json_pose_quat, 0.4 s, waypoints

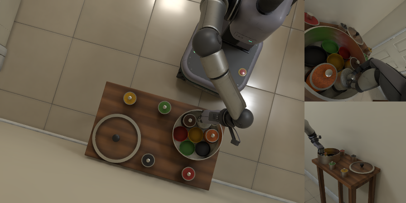R 479 -6 60, 1 0 -100, 27 -96 0, 6, tips 13 26 104, 13 52 105, 5 38 53, -8 36 47. Base. Camera 631 -168 1388, -10 -4 -99, -41 91 0
{"arm": {"position": [0.479, -0.006, 0.060], "rotation": [0.002, 0.991, 0.136, 0.005], "gripper": 0.006, "thumb": [0.013, 0.026, 0.104], "index": [0.013, 0.052, 0.105], "middle": [0.005, 0.038, 0.053], "ring": [-0.008, 0.036, 0.047]}, "base": [0.000, 0.000, 0.000]}

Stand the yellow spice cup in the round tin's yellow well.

{"arm": {"position": [0.478, -0.006, 0.059], "rotation": [-0.001, 0.990, 0.142, 0.000], "gripper": 0.011, "thumb": [0.013, 0.023, 0.104], "index": [0.013, 0.056, 0.105], "middle": [0.005, 0.037, 0.056], "ring": [-0.008, 0.035, 0.052]}, "base": [0.000, 0.000, 0.001]}
